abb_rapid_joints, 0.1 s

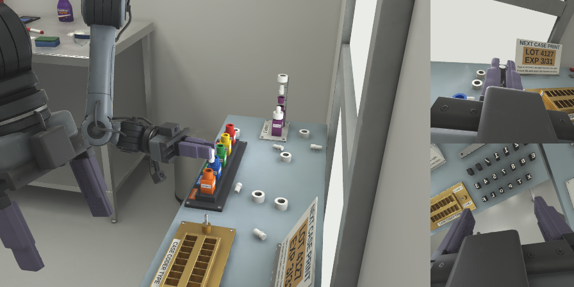R joints -19 -4 4 127 9 -87 -14, 379 -274 271, 34 0 -94, 0 -100 0, 94. L joints -14 7 -53 41 83 37 59, 283 202 123, 100 1 9, 1 -100 1, 11. Torso joints 758. Base. Camera 713 -544 586, -43 78 -46, 87 49 1
T_ROB_R: MoveAbsJ [-19.4,-3.7,4.3,126.8,8.6,-87.1,-14.2], vmax, fine, tool0;
T_ROB_R: g_MoveTo 94.0;
T_ROB_L: MoveAbsJ [-13.9,6.7,-53.4,41.4,82.5,37.1,59.4], vmax, fine, tool0;
T_ROB_L: g_MoveTo 10.8;
Set_torso [758.0];
Set_base [0.0,0.0,0.0];

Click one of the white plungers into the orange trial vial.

T_ROB_R: MoveAbsJ [-19.4,-3.8,4.3,126.7,8.6,-87.1,-14.2], vmax, fine, tool0;
T_ROB_L: MoveAbsJ [-12.0,-2.7,-34.5,28.5,79.9,57.1,62.9], vmax, fine, tool0;
T_ROB_L: g_MoveTo 0.0;
Set_base [0.0,-0.1,0.0];
